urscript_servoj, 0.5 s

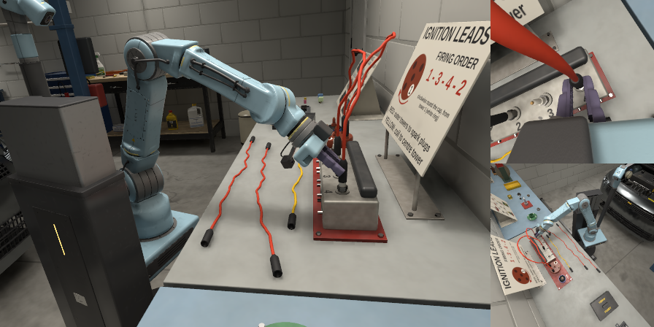R joints 106 20 17 99 -13 16 0, 45 -618 135, 4 -75 -66, -100 -4 -1, 15. Torso joints 300. Base. Camera -602 -761 409, 81 46 -37, 46 -88 -9
servoj([1.8477, 0.3507, 0.3028, 1.7215, -0.2253, 0.2804, -0.0052])
rq_move(202)
set_torso([0.300])
set_base([0.000, 0.000, 0.0000])

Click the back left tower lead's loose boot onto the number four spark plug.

servoj([1.8414, 0.3515, 0.2969, 1.7139, -0.2325, 0.2973, -0.0079])
rq_move(162)
set_base([0.000, 0.000, 0.0001])
